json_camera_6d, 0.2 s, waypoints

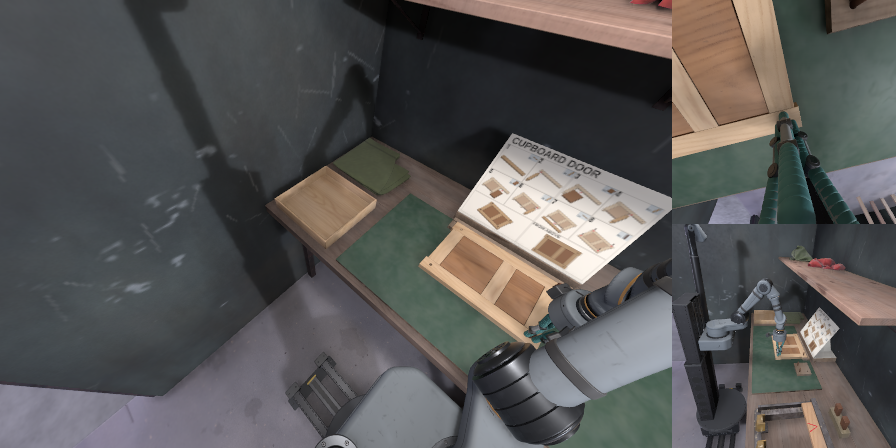R 535 300 675, 1 60 80, 96 22 -17, 8. Base. Camera 1590, 0 -60 -80
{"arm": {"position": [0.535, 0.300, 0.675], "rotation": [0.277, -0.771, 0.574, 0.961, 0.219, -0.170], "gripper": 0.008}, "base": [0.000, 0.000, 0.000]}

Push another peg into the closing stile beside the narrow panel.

{"arm": {"position": [0.534, 0.306, 0.683], "rotation": [0.277, -0.769, 0.576, 0.961, 0.217, -0.171], "gripper": 0.000}, "base": [0.000, 0.000, 0.000]}
